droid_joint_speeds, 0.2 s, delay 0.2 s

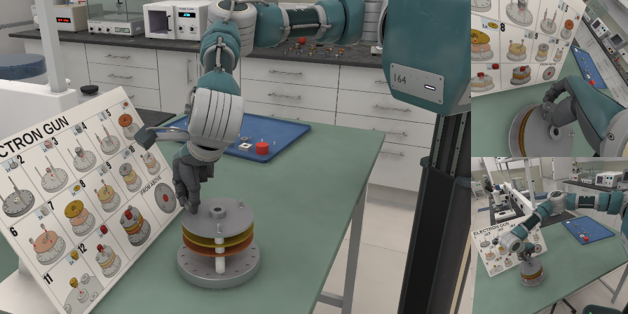R joints 91 9 -106 74 81 -109 157, 570 -38 117, 2 0 -100, -6 -100 0, 18, tips 14 28 124, 24 57 125, 7 65 127, -10 43 56, -22 41 51. Torso joints 749. Base. Camera 805 634 523, -40 -82 -41, -90 44 -1

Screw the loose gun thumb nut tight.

[-0.01, 0.00, 0.02, 0.03, 0.02, -0.01, 0.00, 0.97, -0.010, -0.049, 0.016, 0.004, 0.015, 0.009, 0.001, 0.061, 0.034, 0.000, 0.000, 0.000, 0.000, 0.000, 0.000, 0.000, 0.000, 0.000, 0.00]
